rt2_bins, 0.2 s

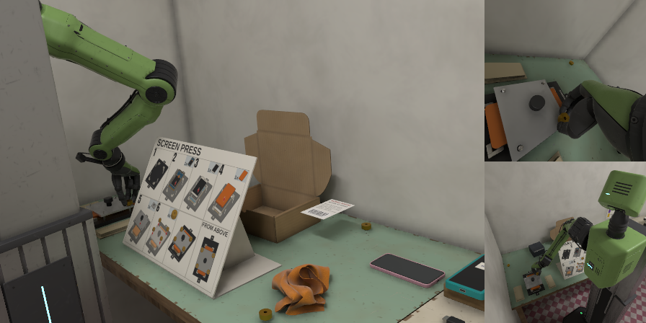R 217 -462 52, -3 4 -100, 41 -91 -5, 17, tips 16 32 124, 24 63 124, 6 65 125, -10 42 57. Base. Camera -1056 349 528, 67 -70 -26, -74 -67 -10

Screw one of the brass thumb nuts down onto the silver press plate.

0 128 128 128 120 123 39 250 128 128 128 128 128 128 128 128 128 128 129 127 128 128 128
